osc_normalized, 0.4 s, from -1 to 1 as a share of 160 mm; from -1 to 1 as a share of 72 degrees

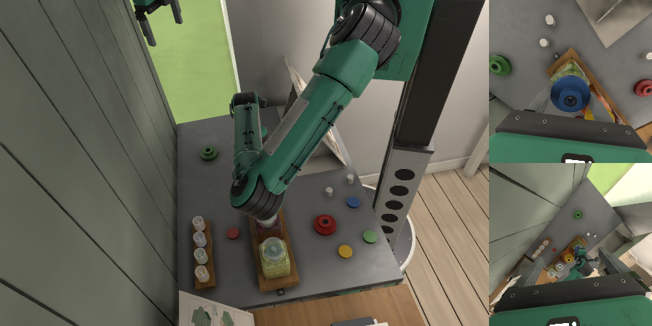R 594 187 613, 0 0 -100, -20 -98 0, 110. L 390 193 177, 0 0 -100, -91 42 0, 73. Base. Camera 63 951 1062, 29 -59 -75, -95 -30 -13

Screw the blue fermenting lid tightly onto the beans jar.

[0.000, 0.000, 0.000, 0.000, 0.000, 0.000, -1.00, 0.002, 0.001, -0.102, 0.000, 0.000, 0.000, -0.09, 0.000, 0.000, 0.000]
